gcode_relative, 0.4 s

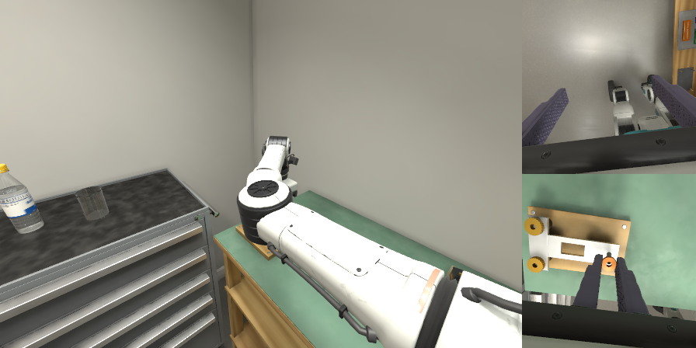R 563 -475 110, 0 0 -100, -100 2 0, 20. L 409 163 319, 0 0 -100, 0 -100 0, 128. Base. Head -40 25. Camera 141 -59 561, 70 -58 -42, -64 -77 0

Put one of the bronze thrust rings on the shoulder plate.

T1 G91 G1 X-0.1 Y0.1 Z-6.4 A0.0 B0.0 C0.0 S0.4
